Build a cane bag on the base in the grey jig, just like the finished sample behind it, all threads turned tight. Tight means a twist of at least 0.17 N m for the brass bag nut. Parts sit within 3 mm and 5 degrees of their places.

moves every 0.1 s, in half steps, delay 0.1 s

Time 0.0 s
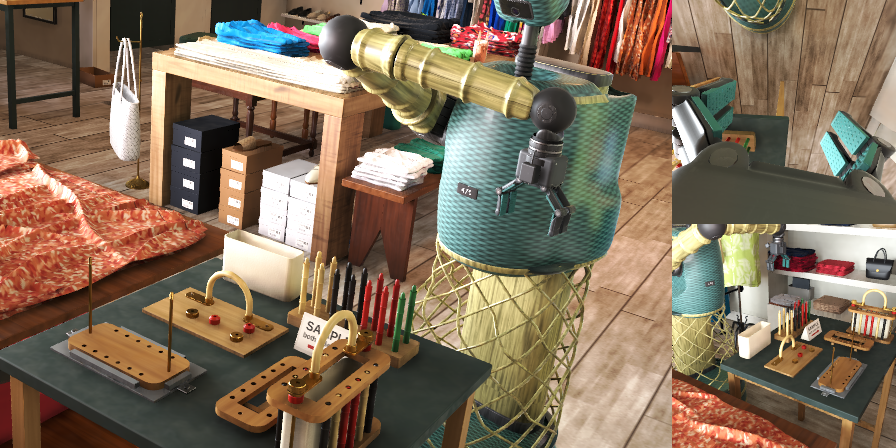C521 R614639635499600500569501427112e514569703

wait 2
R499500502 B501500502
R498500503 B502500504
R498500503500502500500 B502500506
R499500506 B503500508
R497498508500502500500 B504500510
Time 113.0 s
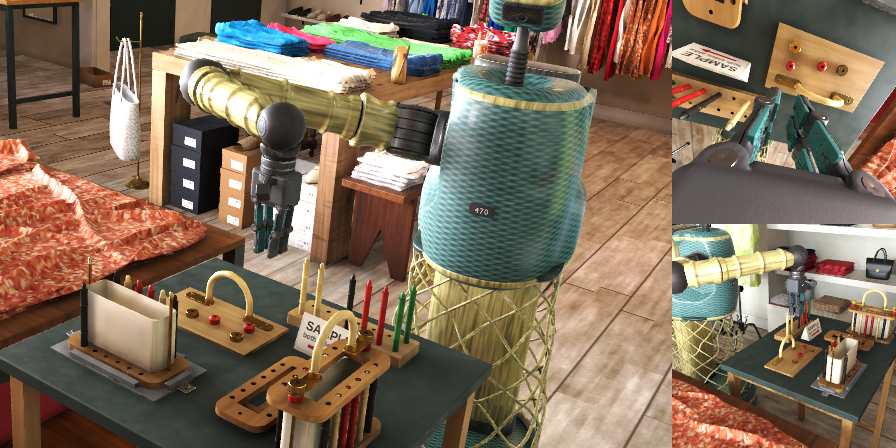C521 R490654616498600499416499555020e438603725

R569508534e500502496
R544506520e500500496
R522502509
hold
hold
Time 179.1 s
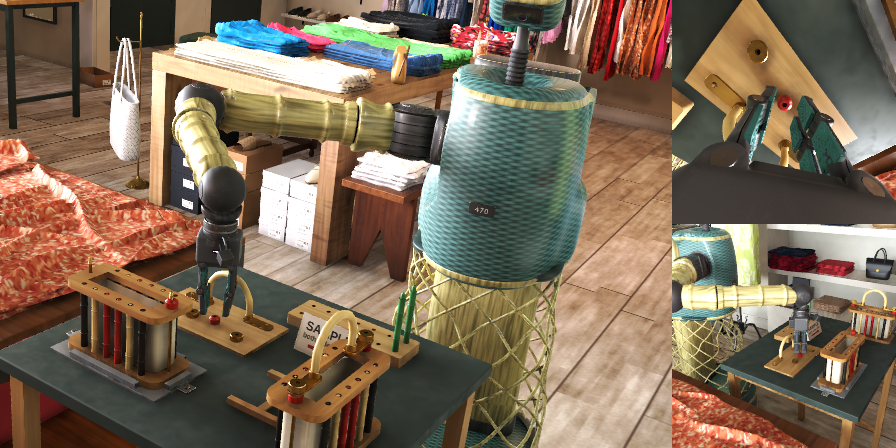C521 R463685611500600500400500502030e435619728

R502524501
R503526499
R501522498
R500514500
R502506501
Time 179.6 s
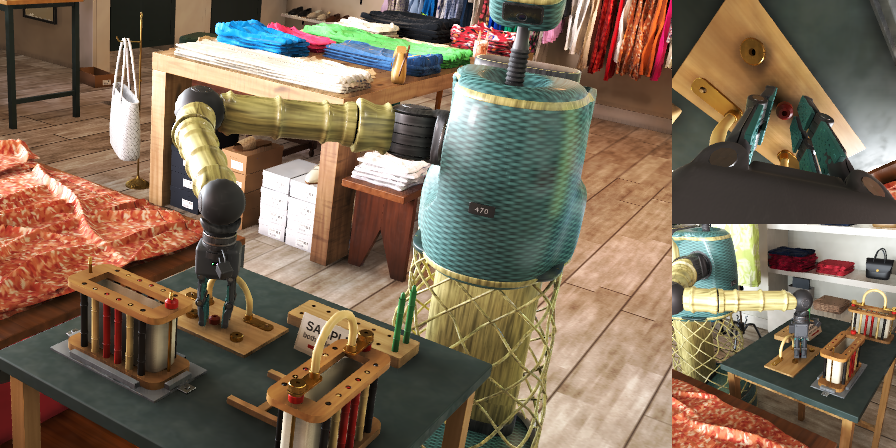C521 R463692611500600500400500502030e435621728

hold
R503500499500500500469
hold
R500498500
hold
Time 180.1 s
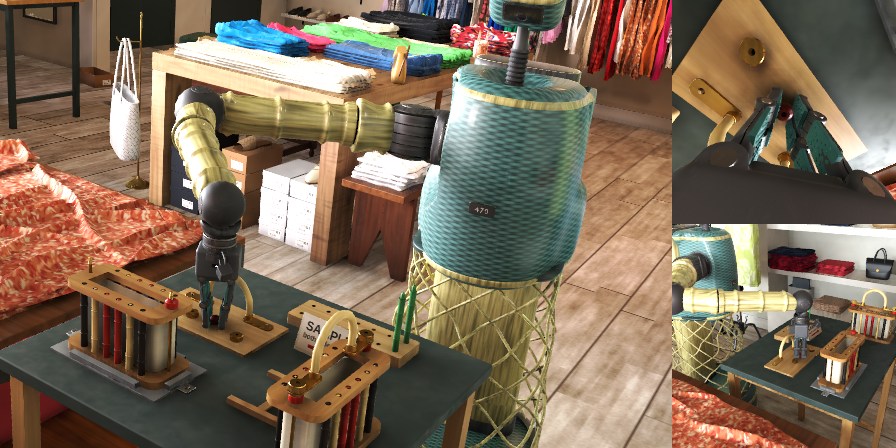C521 R463692611500600500400500502017e435621728

R502496501
R502484501
R500464500
R501436498
R499412497e501480503
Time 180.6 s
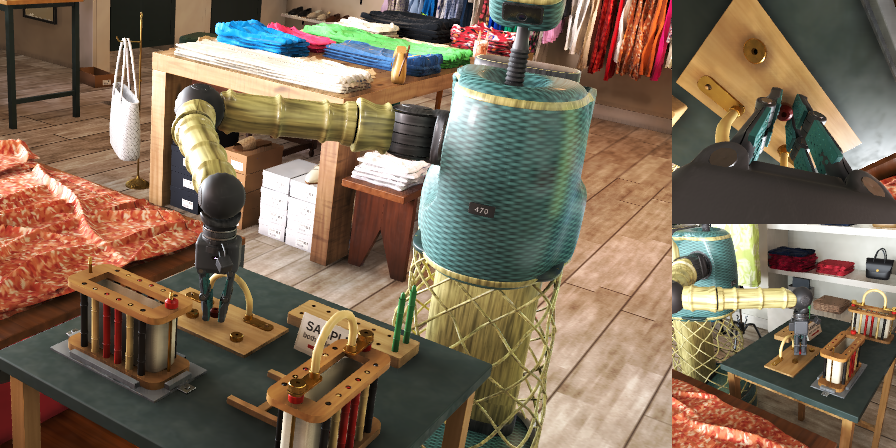C521 R463687611500600500400500502017e435620728

R492400495
R482400491
R467406484
R453414477502498501500
R434430470500496500500
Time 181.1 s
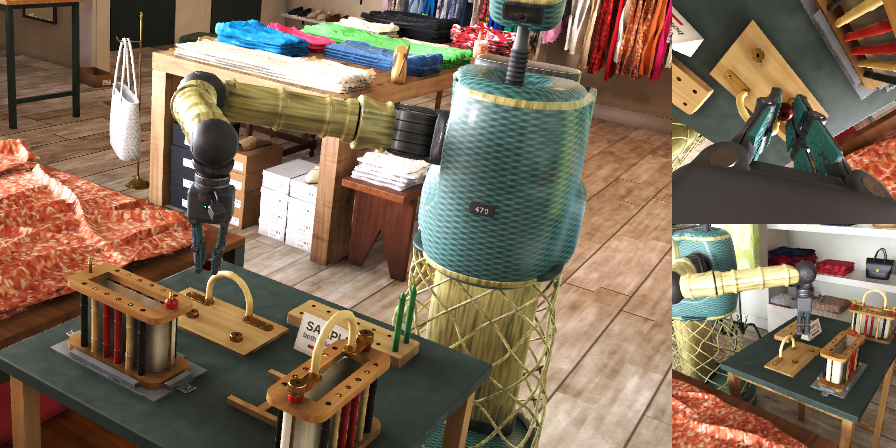C521 R457660608500600500400500502017e436612727

R422448463499496502500
R414466460501496503500e510490466
R411480458499496502500e509500459
R407490456499496502500
R406498458498496503500
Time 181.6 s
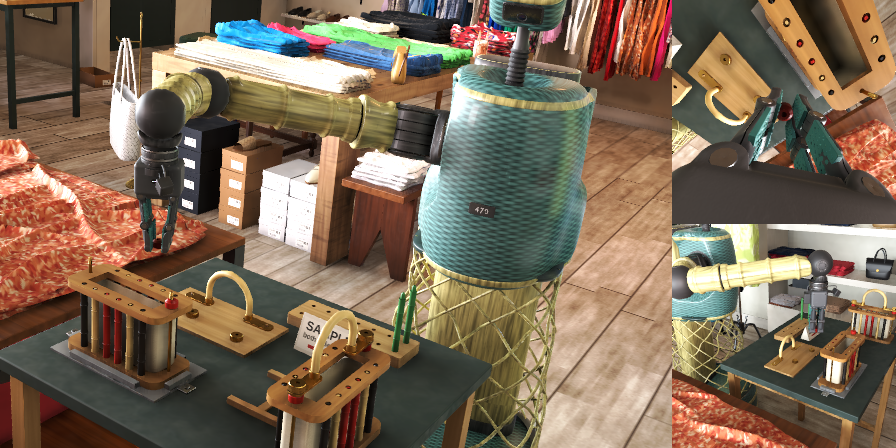C521 R434649598501600501400501498017e438608719

R409500457500496504500
R414500460500496504500
R433500468498496503500
R453500477
R474500489
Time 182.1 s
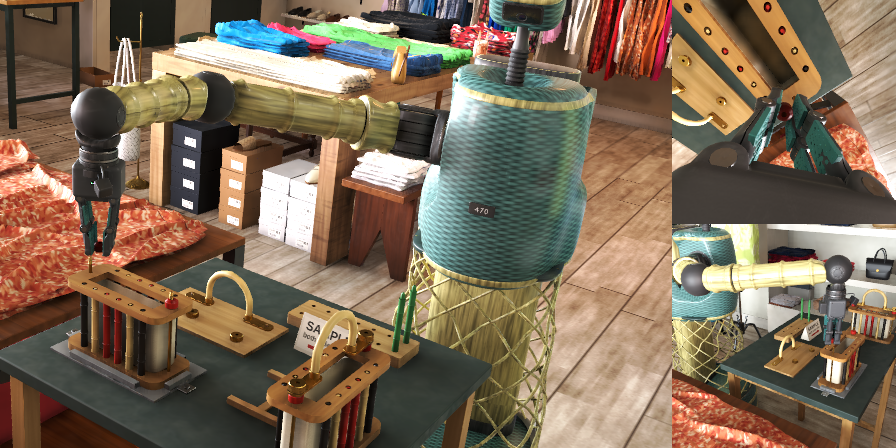C521 R412649588500600500400500495017e443607704

R493500496501498503500
hold
hold
hold
R501500498
R501504498
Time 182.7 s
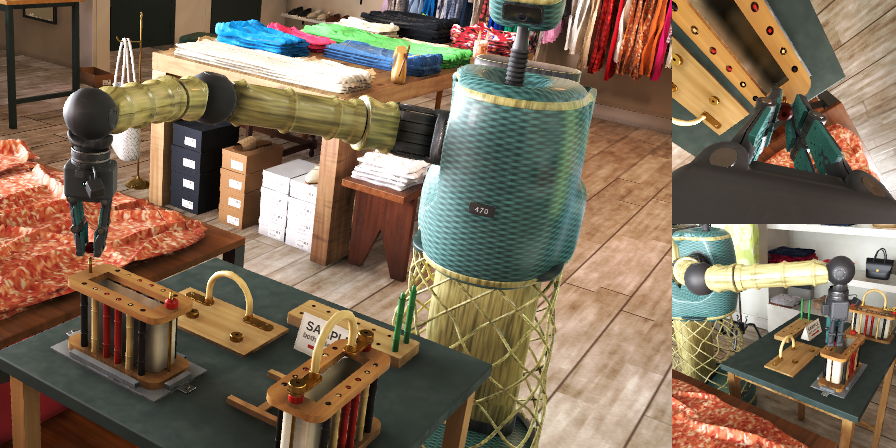C521 R410649587499600501400499494017e444606701

R501506498
R502508501
R502510501
R502510501
R501510498
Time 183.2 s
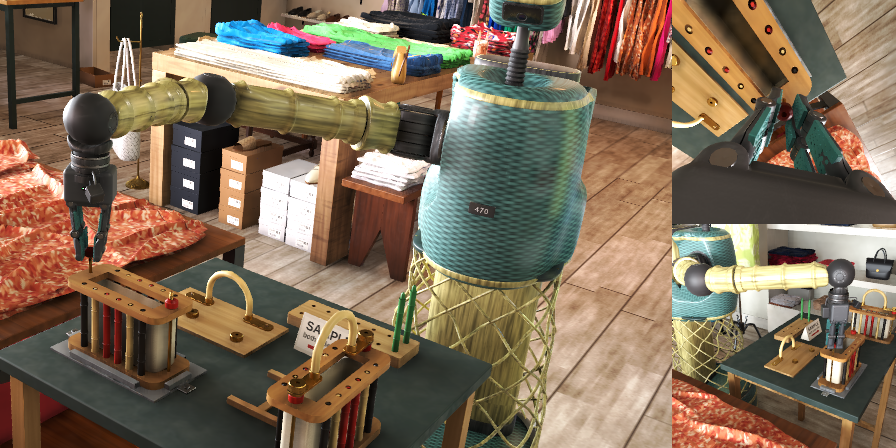C521 R410651587499600501400499494017e444607701

R501510498
R502508501
R502508501
R502508501
R503510499
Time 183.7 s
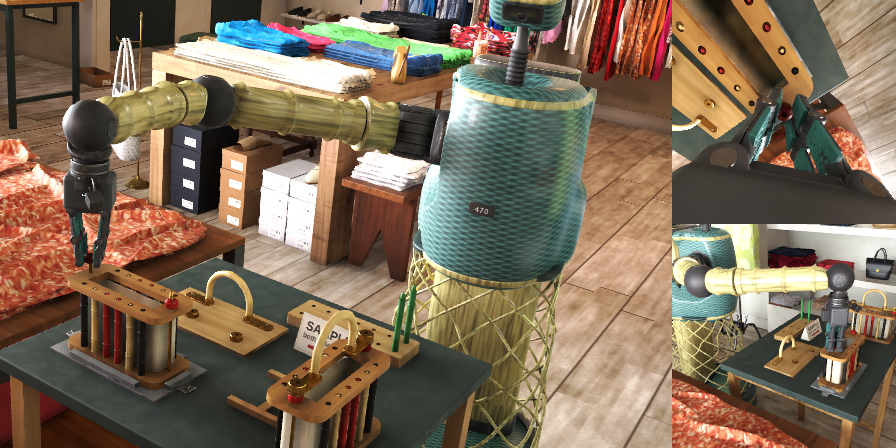C521 R409654587499600501400499494017e444608702

R503508499
R503508499
R503508499
R503508499
R502508501
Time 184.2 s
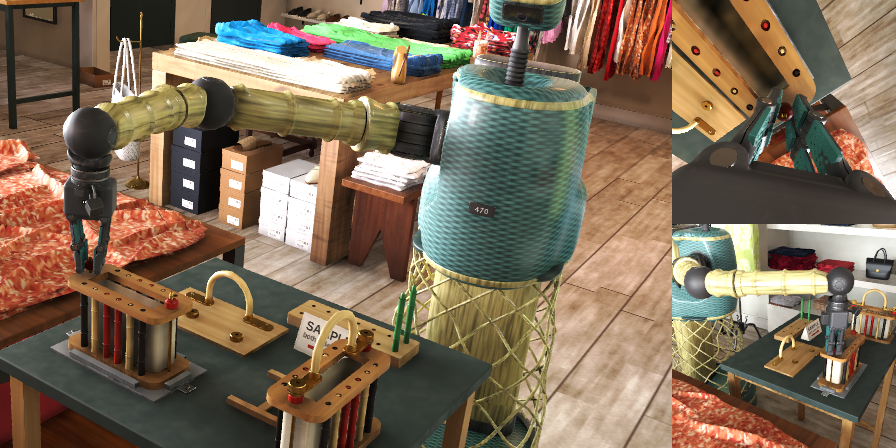C521 R410657586499600501400499494017e444609702

R502508501
R501506498
hold
R503500499
hold
hold
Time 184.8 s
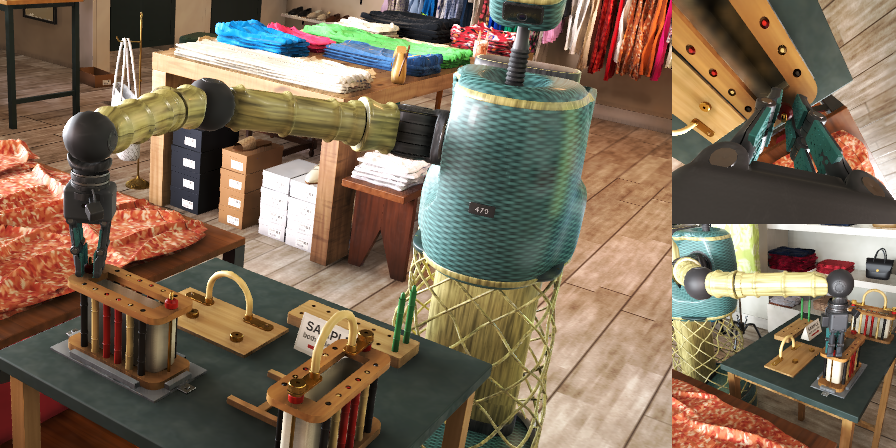C521 R410659586499600501400499494017e443610702

hold
R502500501500500500511
hold
hold
hold
R501490498
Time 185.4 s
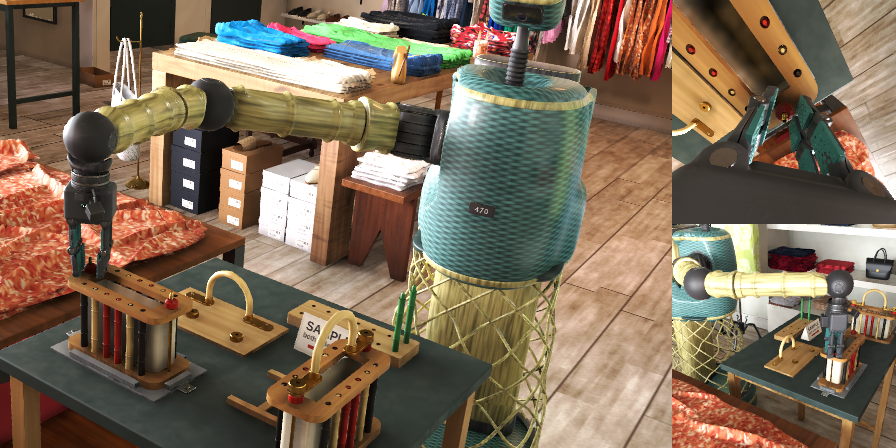C521 R410659587499600500400499494028e443610702

R501476498
R510458504500498500506
R524442515500490500500
R543454529500482500500
R563490542500472500500e478508557
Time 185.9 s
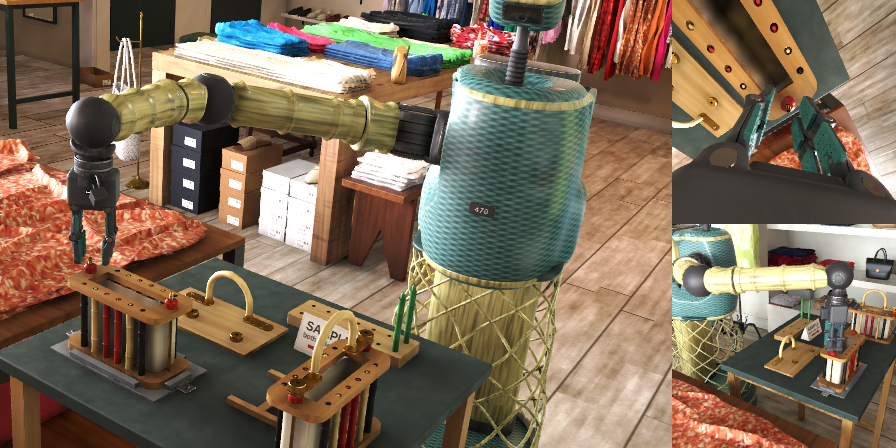C521 R412651588499600500400499490034e443607704

R575520549500466500500
R577530551501466498500
R580526550501466498500
R581524551501464498500
R580524553501464498500
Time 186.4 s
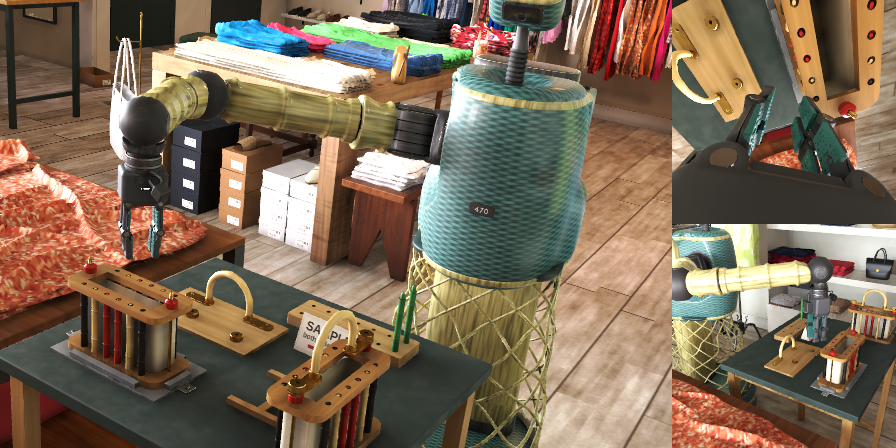C521 R431654600498600500408498461034e438610721

R579526552501464498500
R580526550502464497500
R580526550502464497500e493518538
R578526549501466498500e493522538
R575526549501468498500
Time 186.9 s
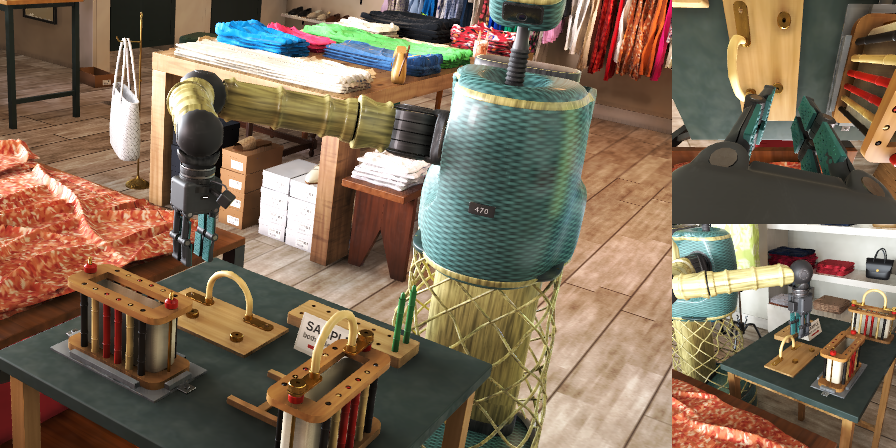C521 R453661614499600500427499432034e435613734

R566522541501470498500
R551516532501478498500
R531510519502486497500
R514506508
R506502501501498498500
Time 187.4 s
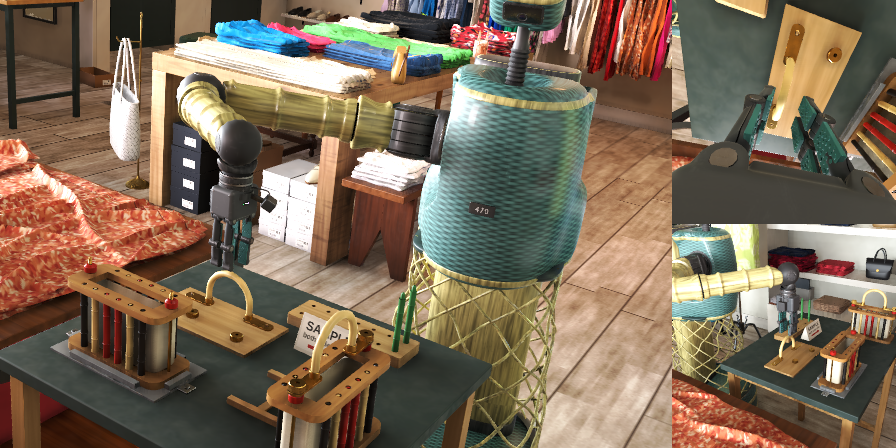C521 R468666624499600500444499417034e434615740

hold
hold
hold
hold
R500508500
R500520500
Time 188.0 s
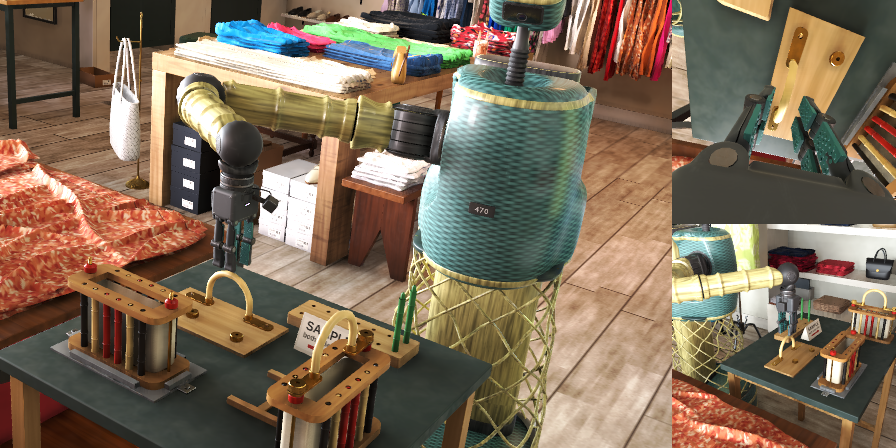C521 R469667625500600500445500416034e434616740

R502530501
R502534501
R502528501
R501518498
R501508498
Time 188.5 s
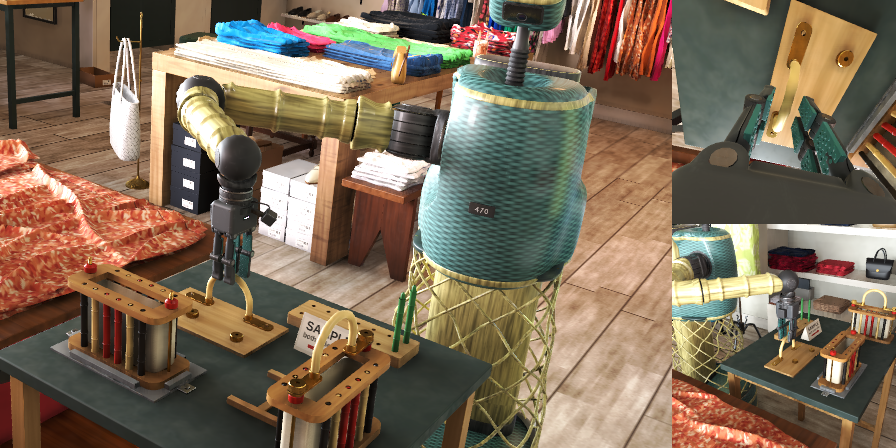C521 R468674625500600500445500416034e434617741

hold
hold
R502498501500500500466
hold
hold
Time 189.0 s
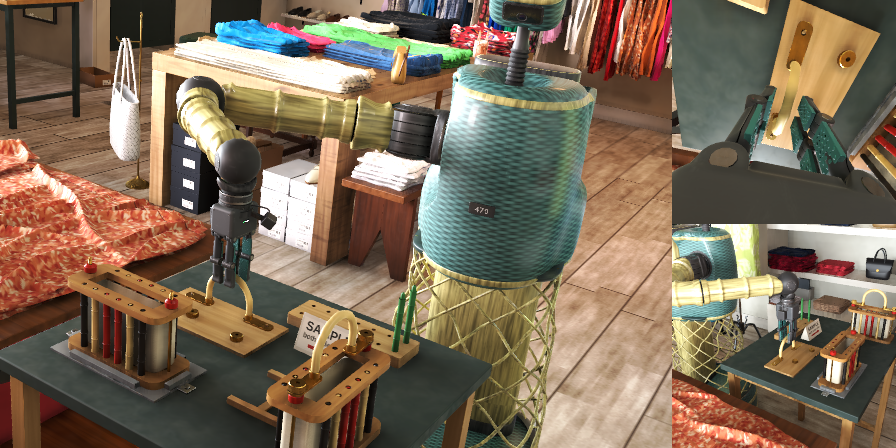C521 R469675625500600500445500416024e434618741

hold
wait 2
R500490500
R500472500
R501446498
R501416498
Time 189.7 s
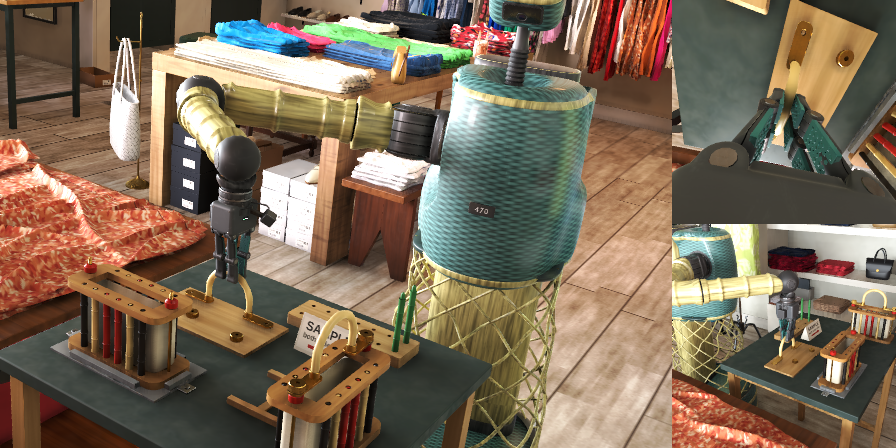C521 R468673625500600500445500416012e434617741

R499398494e504476486
R492394486
R480400471
R469406455
R457424440
